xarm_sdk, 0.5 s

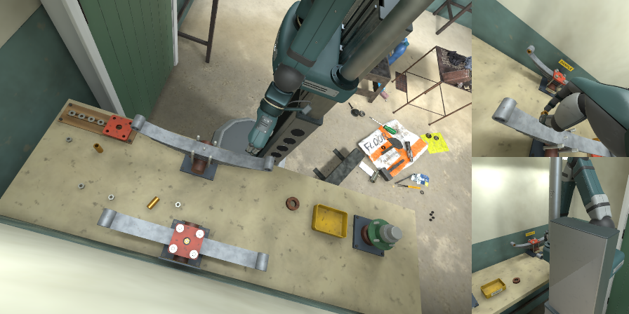R 124 414 231, -5 1 -100, 27 96 0, 2, tips 16 33 124, 16 57 126, 7 44 66. Base. Camera 238 742 866, -9 -41 -91, -95 -24 21
arm.set_servo_cartesian([124.3, 414.1, 231.3, -180.0, -2.9, 164.5])
arm.set_gripper_position(21)
arm.move_thumb(15.9, 33.4, 124.1)
arm.move_index(16.3, 57.4, 126.0)
arm.move_middle(6.5, 44.2, 66.1)
base.move(0.0, 0.0, 0.0)

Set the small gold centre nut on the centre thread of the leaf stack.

arm.set_servo_cartesian([125.5, 414.2, 231.2, -180.0, -3.0, 164.5])
arm.set_gripper_position(3)
arm.move_thumb(17.0, 39.2, 122.4)
arm.move_index(16.9, 51.3, 123.6)
arm.move_middle(6.5, 44.2, 65.9)
base.move(126.8, 0.3, 0.3)
